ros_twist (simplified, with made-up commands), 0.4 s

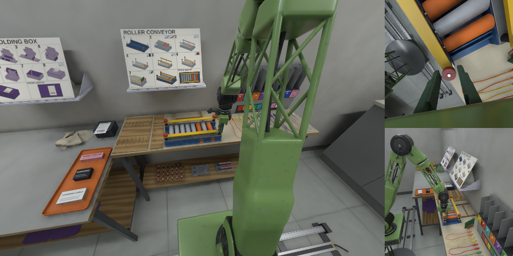R 593 -82 77, 0 0 -100, 97 -24 0, 36. Base. Camera 23 182 627, 74 -11 -66, -15 -99 0

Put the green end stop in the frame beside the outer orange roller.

twist: {linear: {x: 0.043, y: -0.020, z: 0.042}, angular: {x: 0.00, y: 0.00, z: 0.47}}
gripper: {position: 0.036}
cmd_vel: {linear: {x: 0.000, y: 0.000}, angular: {z: 0.000}}
